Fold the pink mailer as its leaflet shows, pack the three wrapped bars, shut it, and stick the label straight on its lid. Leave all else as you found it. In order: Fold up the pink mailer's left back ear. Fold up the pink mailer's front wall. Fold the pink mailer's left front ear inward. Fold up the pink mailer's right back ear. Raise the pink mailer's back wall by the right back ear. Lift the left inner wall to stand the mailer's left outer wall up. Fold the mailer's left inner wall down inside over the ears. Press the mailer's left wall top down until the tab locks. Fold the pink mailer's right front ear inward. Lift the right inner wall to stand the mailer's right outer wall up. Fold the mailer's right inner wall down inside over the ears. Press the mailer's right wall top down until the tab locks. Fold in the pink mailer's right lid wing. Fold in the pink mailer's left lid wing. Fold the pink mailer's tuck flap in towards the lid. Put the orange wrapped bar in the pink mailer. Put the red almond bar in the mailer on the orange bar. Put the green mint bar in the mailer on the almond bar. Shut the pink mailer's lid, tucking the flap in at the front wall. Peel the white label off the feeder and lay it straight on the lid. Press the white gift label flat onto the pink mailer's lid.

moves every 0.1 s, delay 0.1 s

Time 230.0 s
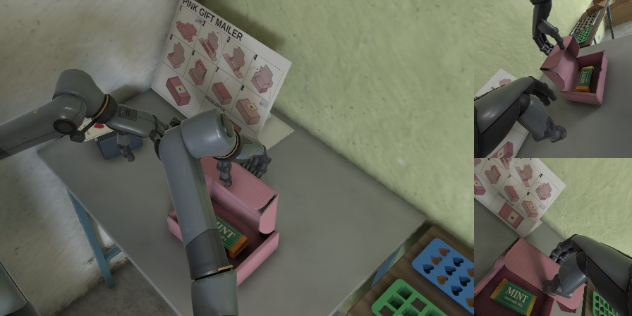C550 R499710413494600494568509573041t516518623i526576625m506576625r485576621e494700317 L449717435509600501401509491058t516491624i527416625m506416625r484416621e341706414

R488515487
R488516487502500497500
R488515486505500495500
R489512488507500494500
R492510491508500493500t501500501
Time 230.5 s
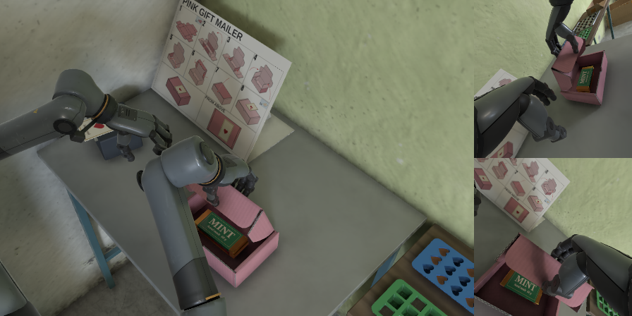C550 R494716407499600499568502573043t516517623i526576625m506576625r485576621e492706309 L449717435509600501401509491058t516491624i527416625m506416625r484416621e341706414

R493509493508500492500t501501500
R494509494507500492500t501501500
R494510494508500493500i500499499m500500499
R494511493508500493500t501502500
R493510493508500492500
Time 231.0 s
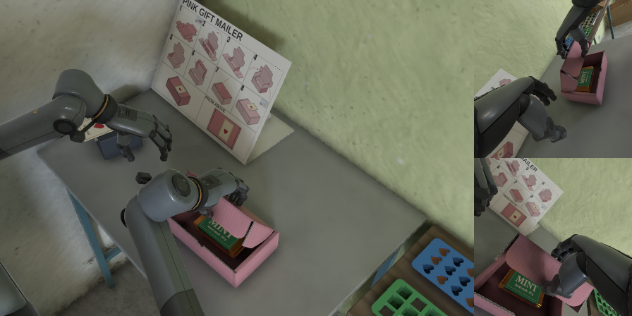C550 R490721403514598515567480571043t517517624i526576624m506576624r485576621e489711296 L449717435509600501401509491058t516491624i527416625m506416625r484416621e341706414

R493511493509500491500m500499500
R493514493511500490500t500502500m500500501r500499500e496504475
R492516492512500489500t500505499i500498500m500499500r500496500e495504473
R492516492511500489500t500507499i500497500e494504477
R493514493510500491500i500496500m500498499r500499500
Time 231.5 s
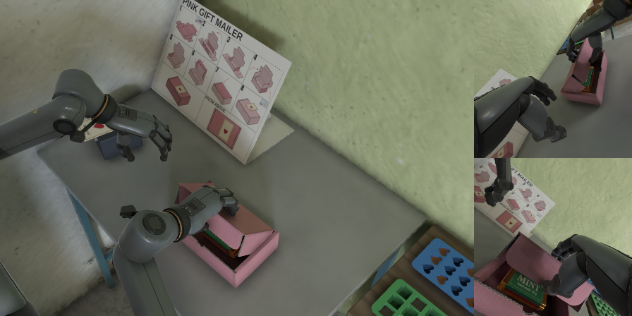C550 R487727400531589533561454565041t517519623i526576624m506577624r485575621e487714284 L449717434509600501401509491058t516491624i527416625m506416625r484416621e341706414

R495513495509500492500m500497500r500499500
R496513496508500492500t501504500i500497500
R496512496508500492500t501502500i500498500m500499500
R496511496507500493500t501501500i500499500
R497509497505499495500
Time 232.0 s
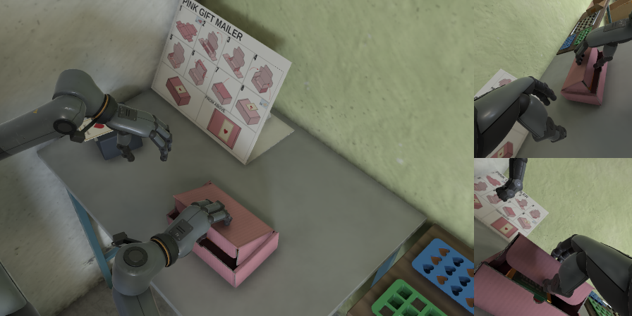C550 R485733397543578546553437556040t517520623i526576625m506577625r485575621e484715277 L449717435509600501401509491058t516491624i527416625m506416625r484416621e341706414

R498507498504499496500t500499500i500499500
Rm500499500
hold
Ri500499500
hold
R500500500499501501500
